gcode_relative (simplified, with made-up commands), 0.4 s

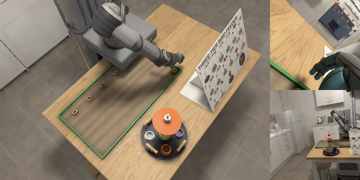R 353 114 66, 2 9 -100, 19 98 9, 38, tips 12 14 105, 20 65 106, 5 65 106. Base. Camera 652 -477 1001, -35 32 -88, 76 64 -7

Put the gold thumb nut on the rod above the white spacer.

G91 G1 X3.2 Y6.6 Z-22.4 A1.5 B-0.3 C0.1 S38.7
